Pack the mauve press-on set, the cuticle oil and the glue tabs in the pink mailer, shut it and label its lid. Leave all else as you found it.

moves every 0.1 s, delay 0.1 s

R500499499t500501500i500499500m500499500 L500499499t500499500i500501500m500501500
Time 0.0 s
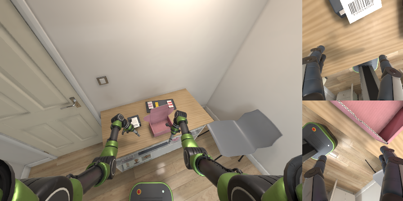C548 R548733354499600503548498588126t500425646i512574647m488574647e555649286 L454733357500600500598500482126t500575645i512426647m488426647e442654276

R499498497501502502500t500509500i500491500m500491500 L499495495502500499500t500491500i500509500m500509500
R497497494503505504500t500512500i500488500m500488500 L499487488506499498500t500488500i500512500m500512500
R496494489505509507500t500511499i500489499m500489499 L498478478510499496500t500489500i500511500m500511500
R496489486507513508500t500510499i500490499m500490499 L497470469514498495500t500489500i500511500m500511500
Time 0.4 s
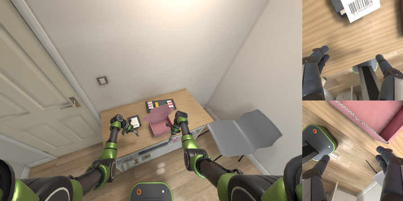C548 R548732353496600506552497585108t500437646i512562647m488562647e556651281 L454730353502600505599499483109t500564646i512438647m488438647e442656268

R497485483507516509500t500511500i500489500m500489500 L496465464516498494500t500489500i500511500m500511500
R498482482507518508500t500512500i500488500m500488500 L496462462517498494500t500489500i500511500m500511500
R499480483506519508500t500512500i500488500m500488500 L496462463517498494500t500489500i500511500m500511500
R500480483506520508500t500512500i500488500m500488500 L496462464517498494500t500489500i500511500m500511500
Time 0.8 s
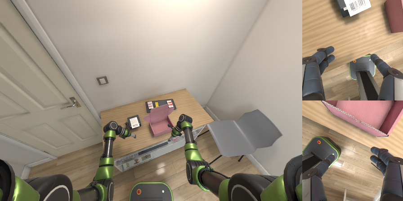C548 R547727349488598515568496573080t500451645i512548647m488548647e557657268 L452718343509597524599495485082t500550646i512451647m488451647e443660247

R500480483506520508500t500502500i500499500m500499500 L497466468516499494500t500489500i500511500m500511500
R500480483506520507500t500511500i500492500m500492500 L498472472514499495500t500496500i500503500m500503500
R500479482505520507500t500504500i500496500m500496500 L498480480510499497500t500485498i500512499m500512499
R500479483505520507500t500510499i500492500m500492500 Lt500495499i500504499m500504499
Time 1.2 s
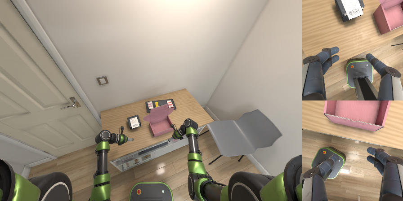C548 R546720344485596525583499555062t500461646i512540647m488540647e556659254 L451708334514591539599492485061t500539646i512461647m488461647e447659231

R500479483505520507500t500521495i500482497m500482497 Lt500484497i500513498m500513498
R500479483505520507500t500499500i500499500m500499500 Lt500505500i500497500m500497500
R500479483505520507500 Lt500507501
R500479482504519507500
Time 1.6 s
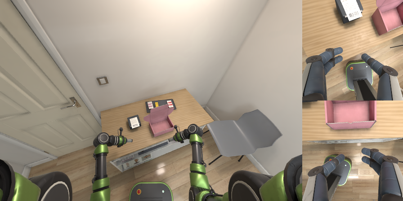C548 R546713338484593534594503535051t500466645i512534646m488534646e554660241 L451707334514590541599492485054t500535645i512465646m488465646e447659229

R500480483504518506500i500504500m500504500
R500483486503515505500i500502500m500502500
R500488490503511504500
hold
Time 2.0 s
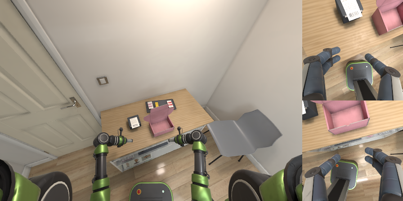C548 R547708334486591540598508517059t500461645i512538646m488538646e552659231 L451707334514590541599492485060t500539645i512462646m488462646e447659230

hold
hold
hold
hold
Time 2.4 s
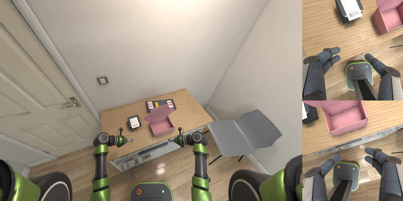C548 R547707334485590541598509515059t500461645i512538647m488538647e551659230 L451707334514590541599492485060t500539645i512462646m488462646e447659230

hold
R500499498 L500499497
hold
R500499498
hold
L500499499
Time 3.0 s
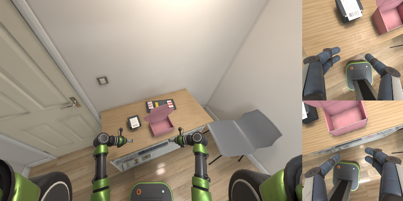C548 R547707334485590541598509515059t500461645i512538647m488538647e551659230 L451707333514590541599492485060t500539645i512462646m488462646e447659229

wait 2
B501498501
B505492505
B510483510
B516474515
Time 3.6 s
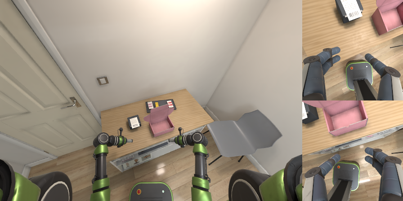C548 R547707334486590541598508515059t500461645i512538647m488538647e554659232 L452707334514590541599491485060t500539645i512462646m488462646e450659231

B520467519
B524460523
B528455526
B532450529
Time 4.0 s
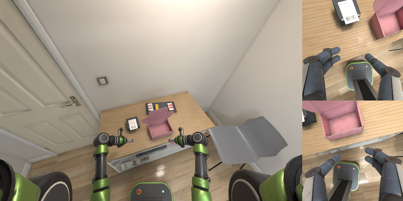C548 R547707334486590541598509515059t500461645i512538647m488538647e554659232 L452707333514590541599492485060t500539645i512462646m488462646e450659231

B534446532
B535444534
B536443534
B537442534
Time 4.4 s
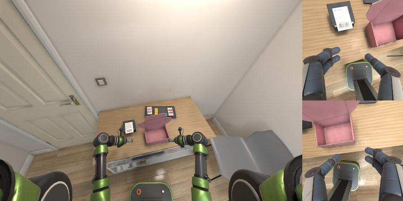C548 R547707334486590541598509515059t500461645i512538647m488538647e554659233 L451707333514590541599492485060t500539645i512462646m488462646e451659231

B536443534
B534446532
B532449530
B529454527
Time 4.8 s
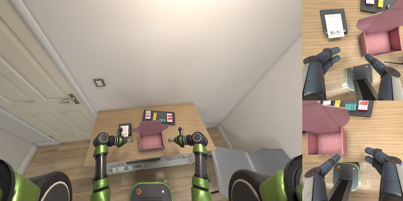C548 R546707333485590541598509515059t500461645i512538647m488538647e553659232 L451707333513590541599492485060t500539645i512462646m488462646e449659230

B525460524
B521466520
B516473516
B511481511
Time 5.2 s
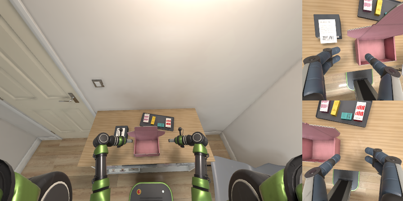C548 R546707333485590541598509515060t500461645i512538647m488538647e551659230 L451707333513590541599492485060t500539645i512462646m488462646e448659229

B506490506
hold
hold
hold
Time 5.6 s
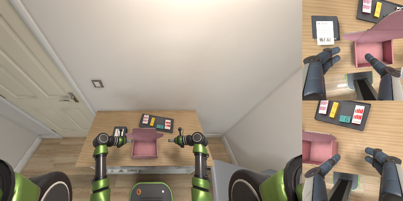C548 R546707333485590541598509515060t500461645i512538647m488538647e550659229 L451707333514590541599492485060t500539645i512462646m488462646e447659229

hold
hold
hold
hold
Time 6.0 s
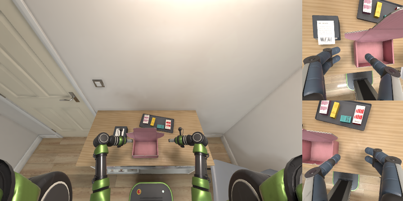C548 R547707334486590541598509515060t500461645i512538647m488538647e551659230 L451707333514590541599492485060t500539645i512462646m488462646e448659229

hold
hold
R491497510499502499500t500503500i500497500m500497500 L490491501500496500500t500497500i500503500m500503500
R483496524499504499500t500505500i500495500m500495500 L480483504500492500500t500495500i500505500m500505500
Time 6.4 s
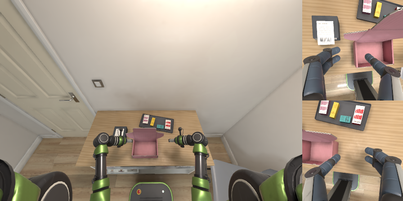C548 R546707334486590541598509515059t500461645i512538647m488538647e551659230 L451707333514590541599492486060t500539645i512462646m488462646e447659229

R475494539498507499500t500505500 L469473508500487500500t500495500
R469493548497509499500i500498500m500498500 L462467510500484500500i500502500m500502500
R465492553497510498500t500512498i500491499m500491499 L457463511500482500500t500488498i500509499m500509499
R463491555497510498500t500504500i500497500m500497500 L455462511500482500500t500496499i500503500m500503500
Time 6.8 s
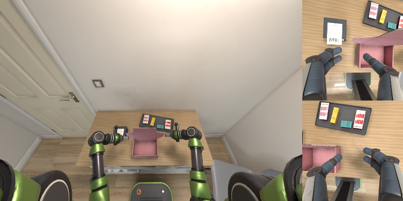C548 R538705346490592539599508507050t500467645i512533647m488533647e554660242 L441698336508590542600491500050t500534645i512467646m488467646e448659232

R463490555497510498500t500511498i500491499m500491499 L454462510500482500500t500502500i500500501m500500501
R463490555497509499500t500495501i500502500m500502500 L455462509500482500500i500497501m500497501
R463490555497509499500 L461467508500484500500
R463490555497510498500 L469473507500487500500
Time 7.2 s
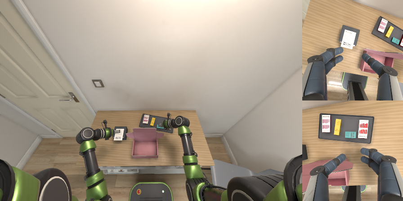C548 R527703365497593536600505496039t500472645i512528646m488528646e553658261 L426686340499590543597491520047t500533645i512468647m488468647e446660238

R463490555497510498500 L481483504
R464490555497510498500 L490491501500495501500
R464491554498510498500 L497497499
R465491553498509498500
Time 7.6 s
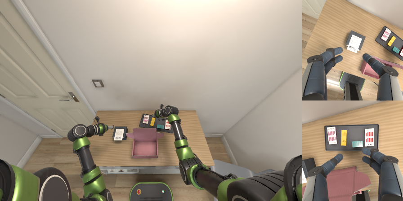C548 R515700384503595532599502484046t500468645i512531646m488531646e547652281 L419680341495590543595491530048t500533645i512468647m488468647e445660241

R469492546498508499500
R475492538498507499500
R485495523
R493496511
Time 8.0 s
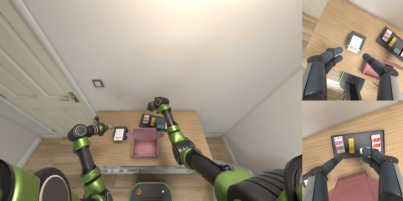C548 R505698399508596528597500475046t500468645i512531646m488531646e540642296 L419680341495590542595492530048t500533645i512468647m488468647e445660240

hold
hold
hold
hold
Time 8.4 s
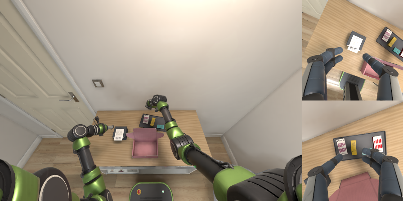C548 R504698401508596528596499474046t500468645i512531646m488531646e540641297 L419680341495590543595491530048t500533645i512468647m488468647e445660240

hold
hold
R501500500 L501499500
hold
hold
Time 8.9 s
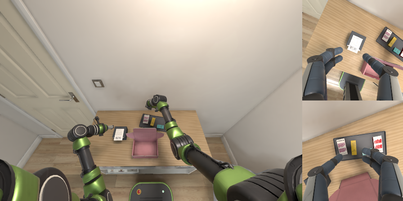C548 R504698401508596528597499474046t500468645i512531646m488531646e540641297 L419680341495590543595491530048t500533645i512468647m488468647e445660240

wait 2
R501502499 L501502499
R501507499e500507501 L501507499e499508501
R501514499e500515501 L501515499e499516501
R501521499e500523501 L501522499e499524502
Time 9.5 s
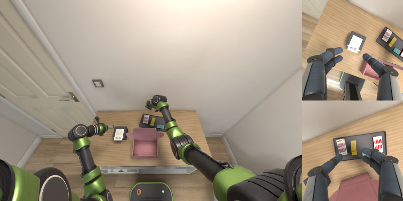C548 R504698401508596528597499474046t500468645i512531646m488531646e540642297 L419681341495590543595491530048t500533645i512468647m488468647e445661240

R501527499e500526501 L501527499e500527501
R501533499e500527501 L501533499e500528499
R501532499e500527501 L501532499e500528500
R501529499e500527501 L501529499e500528500
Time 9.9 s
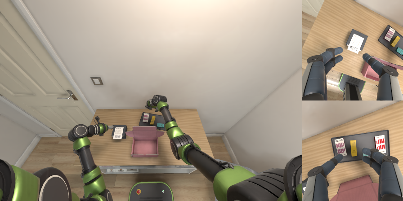C548 R504699401508596528597499474046t500468645i512531646m488531646e540642297 L420682341495590543595492530048t500533645i512468647m488468647e445661240

R501526499e500527501 L500527499e499528501
R500526498e500527501 L500527499e499528501
R500527498e500527501 L500527499e499528501
R500528499e500527501 L501527499e499528501
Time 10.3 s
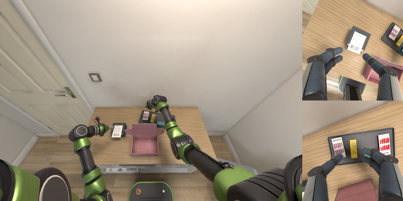C548 R504699401508596528597499474046t500468645i512531646m488531646e540641297 L419682341495590543595491530048t500533645i512468647m488468647e445660240

R501528499e500527502 L501527499e499528501
R501527499e500527502 L501527499e500528501
R501526499e500527501 L501526499e499528501
R501527499e500527501 L501527499e500528501
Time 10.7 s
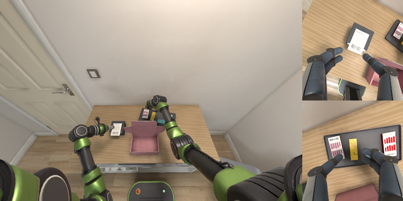C548 R504700401508596528597499474046t500468645i512531646m488531646e540642297 L420682341495590543595491530048t500533645i512468647m488468647e445661240

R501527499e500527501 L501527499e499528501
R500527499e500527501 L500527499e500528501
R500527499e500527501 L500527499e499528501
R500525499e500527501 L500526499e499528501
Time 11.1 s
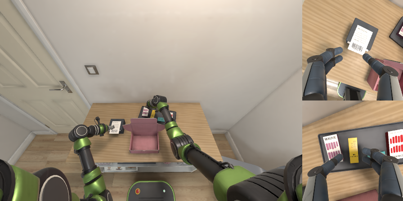C548 R504700401508596528597499474046t500468645i512531646m488531646e540642297 L420682341495590543595492530048t500533645i512468647m488468647e445661240

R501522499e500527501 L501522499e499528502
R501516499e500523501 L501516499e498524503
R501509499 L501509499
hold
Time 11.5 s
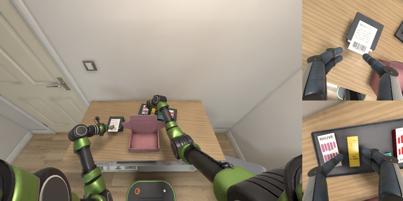C548 R504698401508596528597499474046t500468645i512531646m488531646e540642297 L420680341495590543595491530048t500533645i512468647m488468647e445660241

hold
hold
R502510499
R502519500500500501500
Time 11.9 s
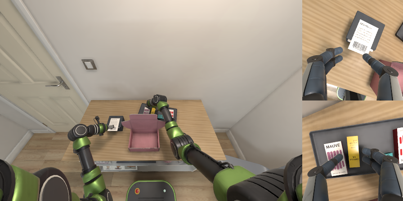C548 R504698401508596528597499474046t500468645i512531646m488531646e540641297 L420680341495590543595491530048t500533645i512468647m488468647e445660241

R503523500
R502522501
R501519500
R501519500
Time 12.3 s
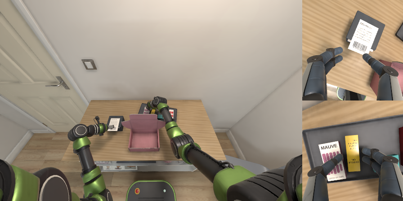C548 R504704402507596528597501474045t500469645i512531646m488531646e540640298 L420680342495590543595491530048t500533645i512468647m488468647e445660241

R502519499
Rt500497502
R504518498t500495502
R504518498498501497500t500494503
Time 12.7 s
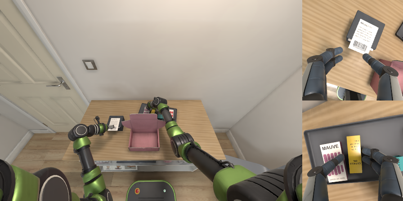C548 R504705404505595530597503474043t500471644i512531646m488531646e540640301 L420680343495590543595491530048t500533645i512468647m488468647e445660243

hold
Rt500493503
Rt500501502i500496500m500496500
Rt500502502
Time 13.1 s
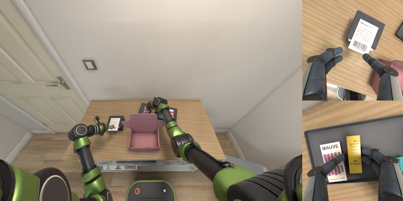C548 R504705404504595530597504474042t500471644i512530646m488530646e540640300 L420680343495590543595491530048t500533645i512468647m488468647e445660243

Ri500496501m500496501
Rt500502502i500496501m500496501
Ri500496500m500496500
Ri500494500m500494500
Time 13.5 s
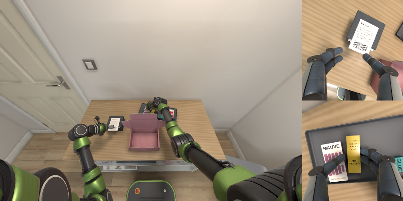C548 R504705404504595530597504474035t500473644i512525647m488525647e540640300 L420680343495590543595491530048t500533645i512468647m488468647e445660243

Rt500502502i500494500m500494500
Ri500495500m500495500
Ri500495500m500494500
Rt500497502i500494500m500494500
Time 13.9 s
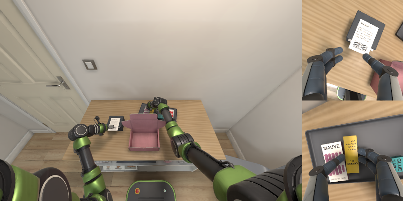C548 R504705404504595530597504474028t500474644i512519647m488519647e540640300 L420680343495590543595491530048t500533645i512468647m488468647e445660243

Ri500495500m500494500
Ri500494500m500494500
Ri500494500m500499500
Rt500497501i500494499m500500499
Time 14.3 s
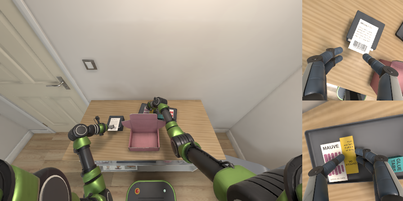C548 R504705404504595530597504474025t500472644i512512647m488515648e540640300 L420680343495590543595491530048t500533645i512468647m488468647e445660243

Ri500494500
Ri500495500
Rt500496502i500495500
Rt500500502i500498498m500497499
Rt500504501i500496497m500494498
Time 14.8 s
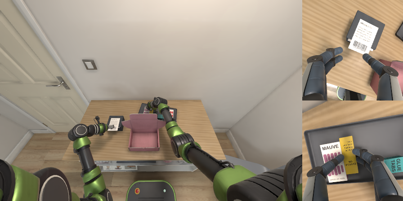C548 R504705404504595530597504474023t500471643i512507647m488515646e540640300 L420680343495590543595491530048t500533645i512468647m488468647e445660243

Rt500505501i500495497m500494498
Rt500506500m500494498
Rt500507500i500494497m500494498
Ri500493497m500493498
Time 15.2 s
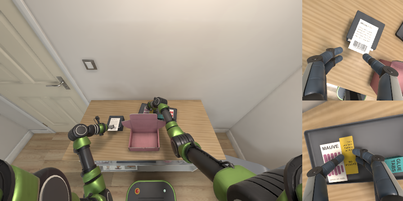C548 R504705404504595530597504474022t500471643i512508647m488514646e540640300 L420680343495590543595491530048t500533645i512468647m488468647e445660243

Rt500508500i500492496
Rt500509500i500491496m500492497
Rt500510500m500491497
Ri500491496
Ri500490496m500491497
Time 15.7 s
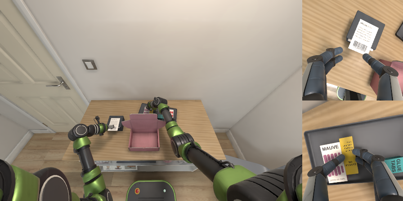C548 R504705404504595530596504474018t500474642i512505645m488513646e540640300 L420680342495590543595491530048t500533645i512468647m488468647e445660242

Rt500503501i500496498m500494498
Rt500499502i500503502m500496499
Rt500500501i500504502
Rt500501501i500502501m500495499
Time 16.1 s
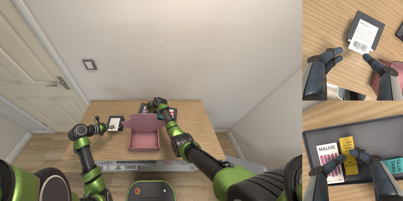C548 R504706404505595530596503474016t500475643i512501644m488514646e540640300 L420680342495590543595491530048t500533645i512468647m488468647e445660242

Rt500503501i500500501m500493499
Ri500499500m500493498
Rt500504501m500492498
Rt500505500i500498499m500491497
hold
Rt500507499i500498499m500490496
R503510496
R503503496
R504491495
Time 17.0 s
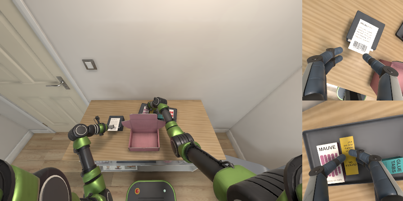C548 R504705403506595530597502474015t500475643i512499643m488514646e540640300 L420680342495590543595491530048t500533645i512468647m488468647e445660242

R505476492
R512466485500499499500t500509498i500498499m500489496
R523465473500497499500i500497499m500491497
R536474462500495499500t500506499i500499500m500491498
